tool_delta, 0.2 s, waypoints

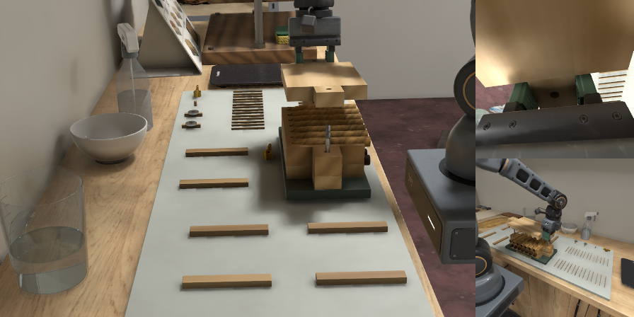R 133 401 1337, 0 98 -19, -100 0 1, 44. Base. Camera 557, -1 40 92, 100 3 0

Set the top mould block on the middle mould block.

R500500502500498500490 B500500500
